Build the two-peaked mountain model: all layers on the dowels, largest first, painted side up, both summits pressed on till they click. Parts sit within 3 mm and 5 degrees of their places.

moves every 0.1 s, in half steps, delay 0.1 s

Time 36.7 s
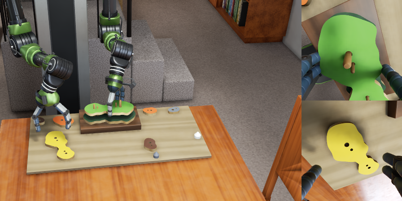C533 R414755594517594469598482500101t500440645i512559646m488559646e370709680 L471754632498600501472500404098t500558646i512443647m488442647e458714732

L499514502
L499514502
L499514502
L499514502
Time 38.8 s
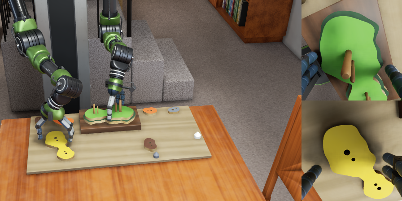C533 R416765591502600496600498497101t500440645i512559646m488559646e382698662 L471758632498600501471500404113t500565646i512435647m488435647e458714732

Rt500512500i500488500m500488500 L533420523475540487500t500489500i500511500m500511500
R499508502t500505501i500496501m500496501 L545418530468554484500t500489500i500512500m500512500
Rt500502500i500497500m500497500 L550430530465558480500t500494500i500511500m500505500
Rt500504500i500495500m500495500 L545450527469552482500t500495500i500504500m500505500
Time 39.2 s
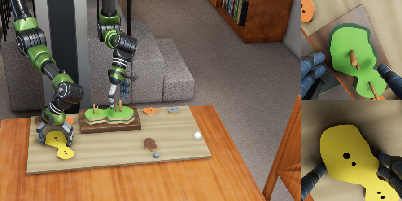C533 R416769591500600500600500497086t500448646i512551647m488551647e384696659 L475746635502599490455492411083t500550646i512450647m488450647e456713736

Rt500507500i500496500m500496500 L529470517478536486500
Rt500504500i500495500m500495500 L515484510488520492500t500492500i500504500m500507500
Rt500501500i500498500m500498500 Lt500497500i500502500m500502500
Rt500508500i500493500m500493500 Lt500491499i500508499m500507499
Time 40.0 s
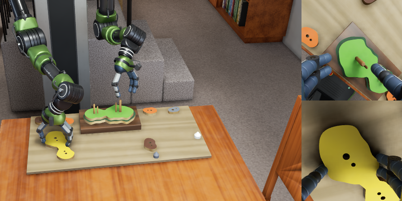C533 R416769591500600500600500497078t500452645i512548647m488547647e384696659 L481739638507597475434486426068t500542645i512458647m488458647e453713739

Li500499500
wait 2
R499494502 L504500504497506496500
R499488502 L512500508493514492500
R499478502 L526498515489530486500
R499468502496500498500 L537496523485542477500
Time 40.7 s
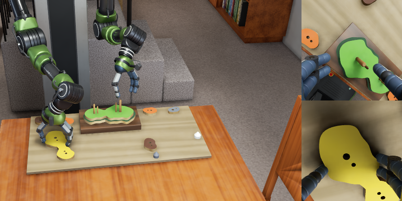C533 R416769591500600500600500497078t500452645i512547647m488547647e384696660 L482739638508596474432486428071t500544645i512457647m488457647e452713740

R500460504491502495500 L550496530485556468500
R503454508483506489500 L557496533486564461500
R511452514471514481500 L563496534491568455500
R518452522463522472500 L563496534494568450500
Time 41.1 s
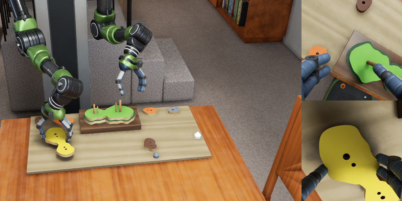C533 R416763591502600496600498496078t500452645i512547647m488547647e382698662 L489739642514592464414493449071t500544645i512457647m488457647e450712740

R528450532456532462500 L565496535498566447500
R536448539457540456500 L563496534501564445500
R545444545463546450500 L563494534505562442500
R552442549472550445500 L563496534507560441500
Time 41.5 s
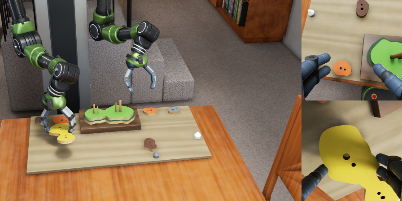C533 R420756595517595474596478484078t500452645i512547647m488547647e375706675 L500739647524586455403518482071t500544645i512457647m488457647e449713737

R557440551482552442500 L563496534511558438500
R561438553491552437500 L563496534514556437500
R563436552502552438500 L562496533521556437500
R565436553511552438500 L562496533524554438500
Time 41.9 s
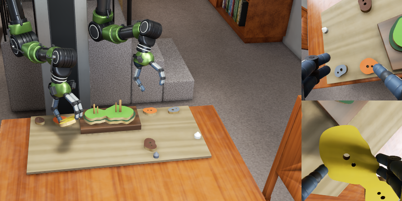C533 R430747602534583455578448464078t500452645i512547647m488547647e369710684 L510738652535579449413548514071t500544645i512457647m488457647e448713736

R567440554521552441500 L562496533531552439500
R569450555530550446500 L563494534536552442500
R570464556540550453500 L564494532543550446500
R573476555548550462500 L566494533548550450500
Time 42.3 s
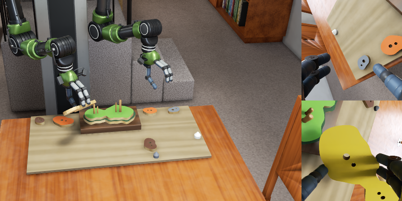C533 R440737610546574450544433441078t500452645i512547647m488547647e367711688 L521737658545573449441568545071t500544645i512457647m488457647e448713736

R572486552555550472500 L567494532552550455500
R571494550559550481500 L567494532556552461500
R570498549561550490500 L567494532560554470500
R566502547562552502500 L565492531563554478500
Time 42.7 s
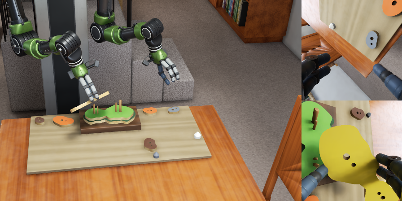C533 R452735618546578458514447416078t500452645i512547647m488547647e371710685 L531737663550574455475562574071t500544645i512457647m488457647e452713734

R563502543561552513500 L565492531563554487500
R562502542559552521500 L564492528563556496500
R559504539554550530500 L562492527560556506500
R555506537551548537500 L559492525556554513500
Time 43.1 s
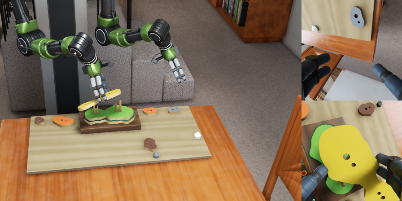C533 R462736626532591474489477403078t500452645i512547647m488547647e380706678 L541736668545583467505535594071t500545645i512457647m488457647e458714726

R546510532543542540500 L549492523548548515500
R537514528536536536500 L539494520537540514500
R526516520524526528500 L524494514524526510500
R515516514515518519500 L511496510513514505500
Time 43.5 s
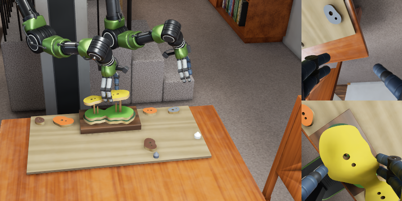C533 R469737631511599491470495405078t500452645i512547647m488547647e393698672 L549736671532592479527512596071t500545645i512457647m488457647e467714719

hold
R502506505
hold
hold
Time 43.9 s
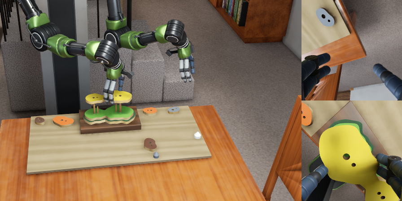C533 R471740633500600500461499408078t500452645i512547647m488547647e397695670 L551736673527595484535505593071t500545645i512457647m488457647e469713717

hold
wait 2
R496502503502500501500
R496506503
R496510503
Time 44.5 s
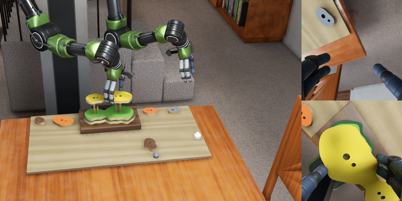C533 R472740633500600500461500408078t500452645i512547647m488547647e397695670 L551736673527595484535505594071t500544645i512457647m488457647e469713717

R497512501
R497512501
R497512501
R497512501
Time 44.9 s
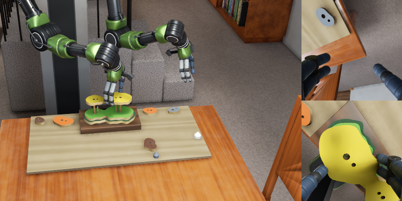C533 R471742633499600501461500408078t500452645i512547647m488547647e397695670 L551736673527595484535505594071t500545645i512457647m488457647e469713717

R497514501
R497514501
R497514501
R497512501
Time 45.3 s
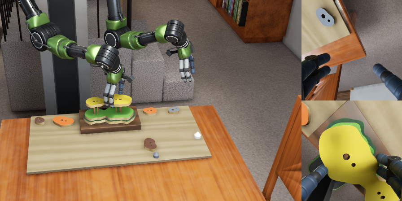C533 R471745633499600501461500408078t500452645i512547647m488547647e397695670 L551736673527595484535505594071t500545645i512457647m488457647e469713717

R497514501
R497514501
R499514502
R499512502
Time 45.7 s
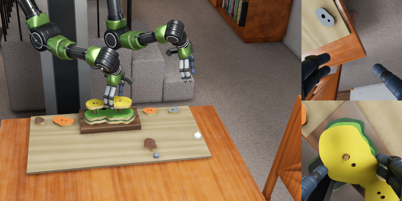C533 R471747633499600501461500408078t500452645i512547647m488547647e397695670 L551736673527595484535505594071t500545645i512457647m488457647e469713717

R499512502
R497512501
R497514501
R497514501
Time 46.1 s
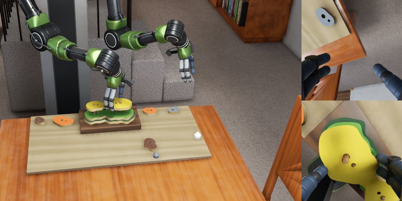C533 R471749633499600500461500408078t500452645i512547647m488547647e397695670 L551736673527595484535505594071t500544645i512457647m488457647e469713717

R497512501
R499512502
R499512502
R497514501
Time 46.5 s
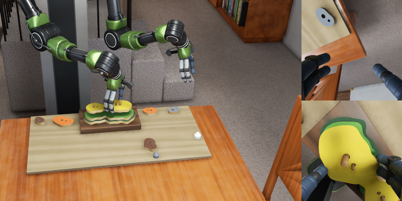C533 R471752633499600501461500408078t500452645i512547647m488547647e396695670 L551736673527595484535505594071t500545645i512457647m488457647e469713717

R497512501
R497512501
R497514501
R497514501
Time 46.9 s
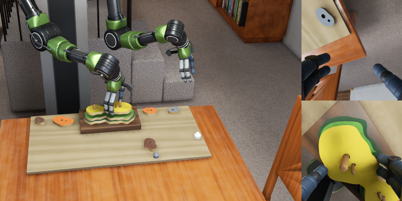C533 R471754633499600501461500408078t500452645i512547647m488547647e397695670 L551736673527595484535505594071t500545645i512457647m488457647e469713717

R499512502
R499508502
hold
hold
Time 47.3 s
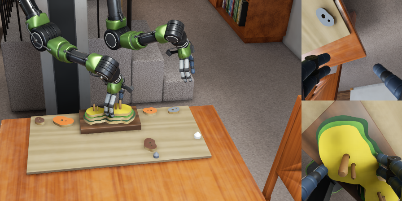C533 R471756633499600501461500408078t500452645i512547647m488547647e397695670 L551736673527595484535505594071t500544645i512457647m488457647e469713717

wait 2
R497500501t500510500i500492500m500492500
Rt500499500i500500501m500500501
Rt500499500i500502500m500502500
R497498501t500498500i500503500m500503500
R496494503t500497500i500504500m500504500
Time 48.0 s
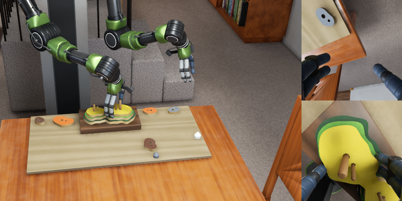C533 R471757633499600500461500408082t500450645i512549647m488549647e397695670 L551736673527595484535505594071t500544645i512457647m488457647e469713717

R496488503t500492500i500508500m500507500
R497480501
R497470501t500506501i500496500m500496500
R490460502t500506500i500489499m500490499
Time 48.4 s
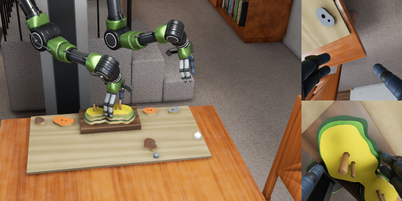C533 R471755633499600500461500408095t500443645i512556647m488555647e396695670 L551736673527595484535505594071t500545645i512457647m488457647e469713717

R481450502496502496500t500502500i500501500m500501500
R459442502492504489500t500506500i500497500m500497500
R435440501485506481500t500503500i500496500m500496500
R406450500480510474500t500505500i500496500m500496500
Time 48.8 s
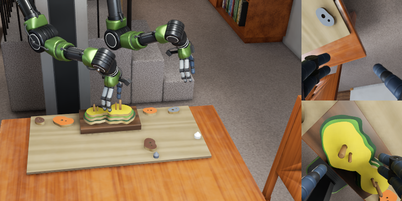C533 R468748633502600498460499408082t500451646i512550647m488550647e394697671 L552736673527595484535505594071t500544645i512457647m488457647e469713717

R381466500476512468500t500501500i500500499m500500499
R363490500476514468500t500508500i500495500m500495500
R354510500479514471500t500501500i500498500m500498500
R353530498484514483500t500507499i500494500m500494500
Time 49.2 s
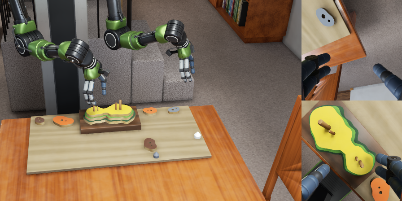C533 R451743632518597486454496411072t500456646i512545646m488545646e376708681 L551736673527595484535505594071t500545645i512457647m488457647e469713717

R354542496488516492500t500498500i500500501m500501500
R359548496494516499500i500501500m500501500
R365548497496516503500t500496500
R382542499498512504500
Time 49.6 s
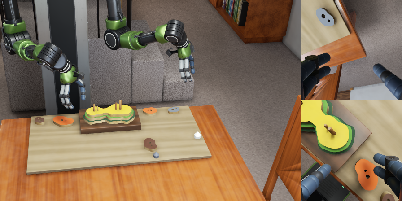C533 R429749630523595478446494416071t500456646i512544647m488544647e359713695 L551736673527595484535505594071t500545645i512457647m488457647e469713717

R403536500498510504500
R435524501
hold
R485504499499502502500
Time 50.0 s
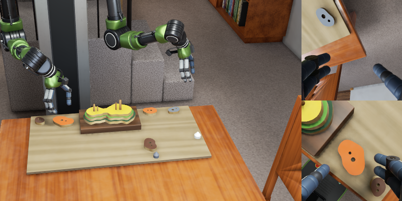C533 R414754630520595477442492419073t500454645i512545647m488544647e352714703 L551735673527595484535505594071t500545645i512457647m488457647e469713717

hold
hold
hold
R502506501506500505500
R504516496514500512500
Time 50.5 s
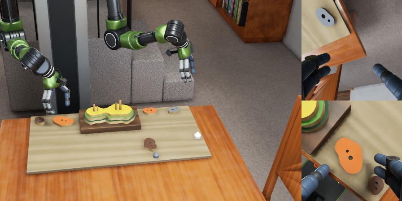C533 R413755629519595476442492419073t500454645i512545647m488544647e352714704 L551736673527595484535505594071t500545645i512457647m488457647e469713717

R509534491526500520500
R513548487534500526500
R513556487533500528500
R511556488530500524500
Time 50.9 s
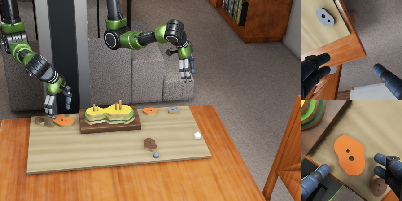C533 R415761628509599489442496418073t500454645i512545647m488544647e356714696 L551736673527595484535505594071t500545645i512457647m488457647e469713717

R505548494520500517500
R501538498t500505500i500496500m500496500
R499524502t500512500i500488500m500488500
Rt500512500i500488500m500488500
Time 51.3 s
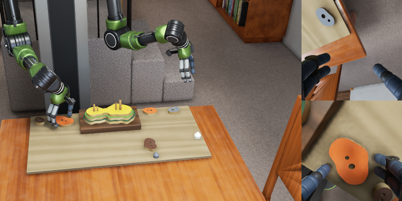C533 R416768627500600500443500418069t500457645i512543647m488543647e362712687 L551736673527595484535505594071t500545645i512457647m488457647e469713717

Rt500511500i500488500m500488500
Rt500503500i500498500m500498500
Rt500507499i500496499m500496499
Rt500512497i500492498m500492498
Rt500513497i500491498m500491498
Rt500514497i500489498m500489498
hold
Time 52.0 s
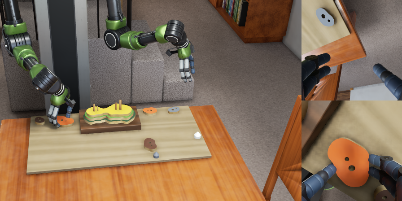C533 R416769627499600500443500418051t500467645i512534646m488534646e362712687 L551736673527595484535505594071t500545645i512457647m488457647e469713717

hold
R497494501
R499488502
R499478502498500499500
R499468502496500498500
R501460503490494493500
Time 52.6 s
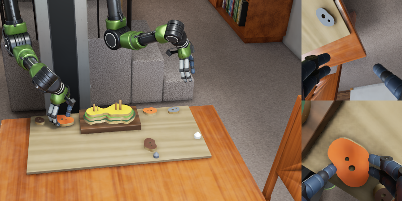C533 R416767627500600500443500418051t500467645i512534646m488534646e362712687 L551736673527595484535505594071t500544645i512457647m488457647e469713717

R507454504482484487500
R515450505470470480500
R523448507461454476500
R529448508451440473500
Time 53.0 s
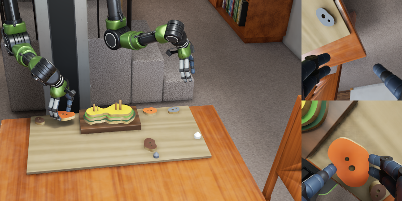C533 R417760627507599490450495413051t500467645i512534646m488534646e360713690 L551736673527595484535505594071t500545645i512457647m488457647e469713717

R538450510446430475500
R542452510442422482500
R548454511438416489500
R554454509437412497500
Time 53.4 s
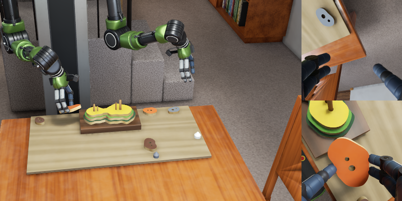C533 R424753628528591469483473405050t500467645i512534646m488534646e357714697 L551736673527595484535505594071t500545645i512457647m488457647e469713717

R556456508437410504500
R561456508437408513500
R563456509437406522500
R565454508440406530500
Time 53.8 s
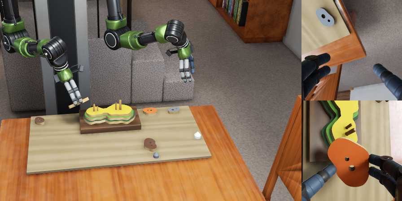C533 R433746629545579457527443423050t500467645i512534646m488534646e356714700 L551736673527595484535505594071t500545645i512457647m488457647e469713717

R567454509441406537500
R570456508444406544500
R570460508447406547500
R569468506451406552500
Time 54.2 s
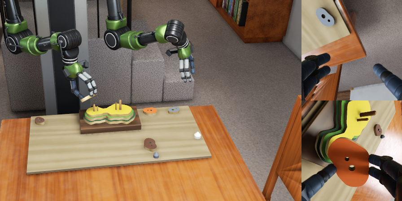C533 R444739630552574458568434469050t500467645i512534646m488534646e361713697 L551736673527595484535505594071t500545645i512457647m488457647e469713717

R569476506456406556500
R566486507464406558500
R564492506471408562500
R560498506480410562500
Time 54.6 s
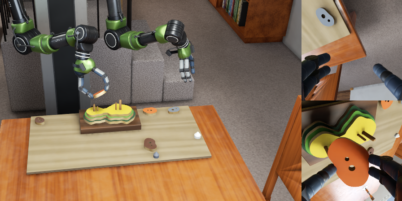C533 R455736631549580466587456523050t500467645i512534646m488534646e371712694 L551736673527595484535505594071t500544645i512457647m488457647e469713717

R559500503486410563500
R556502504493410562500
R556502504501410561500
R556504504505410556500
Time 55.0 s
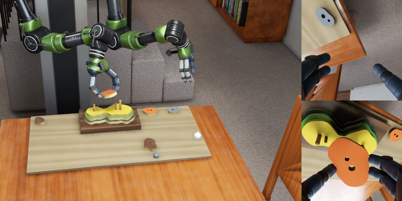C533 R465736632533592480574488566050t500467645i512534646m488534646e383708690 L551736673527595484535505594071t500545645i512457647m488457647e469713717

R557504502509410554500
R550508503512416547500
R544510502512426538500
R530514502511446528500
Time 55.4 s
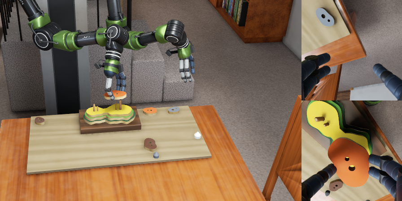C533 R473738632511599496537500593050t500467645i512534646m488534646e395701686 L551736673527595484535505594071t500544645i512457647m488457647e469713717

R520514501507464517500
hold
R502504501501490503500
hold
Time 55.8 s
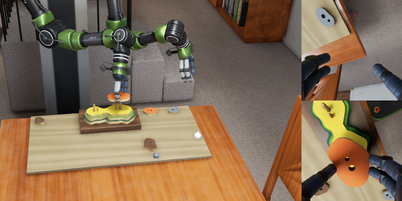C533 R477740633501600501518499598050t500467645i512534646m488534646e401697684 L551736673527595484535505594071t500545645i512457647m488457647e469713717

hold
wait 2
R498502504
R496504503
R496510503501502498500
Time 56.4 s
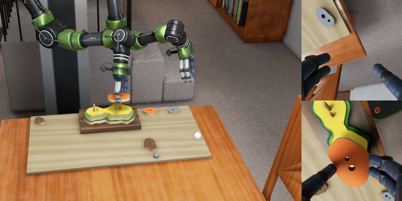C533 R477740633501600501516499599050t500467645i512534646m488534646e401697684 L551736673527595484535505594071t500544645i512457647m488457647e469713717

R496512503
R497514501
R499514502500500500500
R499514502
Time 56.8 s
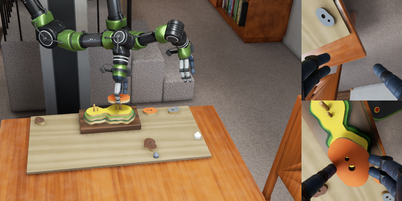C533 R476742633501600501517499599050t500467645i512534646m488534646e400698684 L551736673527595484535505594071t500545645i512457647m488457647e469713717

R499514502
R496514503
R496514503
R497514501
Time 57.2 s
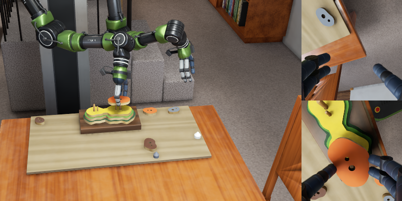C533 R477745633501600501517499599050t500467645i512534646m488534646e400698684 L551736673527595484535505594071t500544645i512457647m488457647e469713717

R499512502
R499512502
R497514501
R497514501
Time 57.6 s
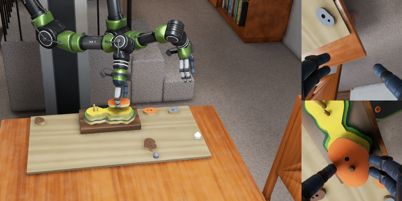C533 R477747633501600501517499599050t500467645i512534646m488534646e400698684 L551736673527595484535505594071t500545645i512457647m488457647e469713717

R497514501
R497514501
R499514502
R499514502
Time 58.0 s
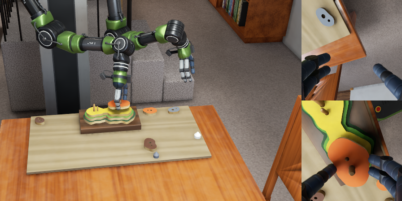C533 R477749633501600501517499599050t500467645i512534646m488534646e400698684 L551736673527595484535505594071t500544645i512457647m488457647e469713717

R499514502
R497512501
R496514503
R496512503
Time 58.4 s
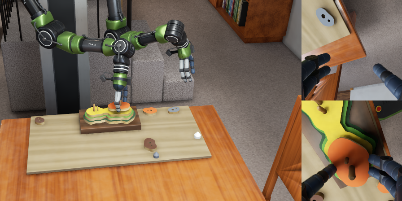C533 R477752633501600501517499599050t500467645i512534646m488534646e400698684 L551736673527595484535505594071t500545645i512457647m488457647e469713717

hold
hold
hold
hold
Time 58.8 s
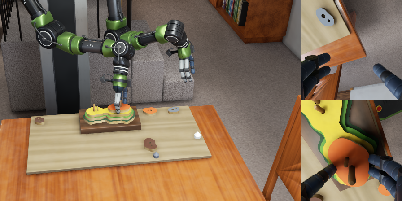C533 R476754633501600501517499599051t500467645i512534646m488534646e399698684 L551736673527595484535505594071t500545645i512457647m488457647e469713717

R499500502t500506499i500494499m500494499
Rt500501500i500499500m500499500
Rt500498500i500502500m500502500
R497496501t500497500i500503500m500503500 L496498498
R497488501t500497500i500504500m500504500 L492500489500502500500
R497476501t500493500i500507500m500507500 L483504476498504499500
R497456501i500505500m500505500 L467512450497508501500
